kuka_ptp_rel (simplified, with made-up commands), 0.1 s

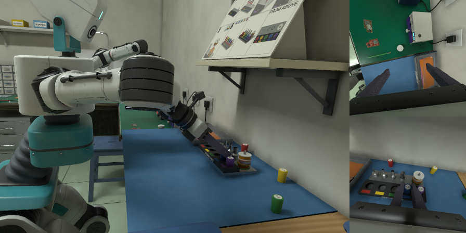R joints 108 61 -118 129 -143 69 92, 542 -272 51, 76 -11 -65, -14 -99 0, 24. L joints 121 56 -96 116 97 -87 -38, 465 222 169, 37 -5 -93, 92 -13 37, 128. Torso joints 208. Base. Camera 111 -880 326, 37 91 -21, 93 -37 4

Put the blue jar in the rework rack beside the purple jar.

R: PTP_REL {A1 -0.22, A2 -0.03, A3 -0.04, A4 -0.03, A5 -0.26, A6 -0.04, A7 0.14}
R: GRIP(17.8)
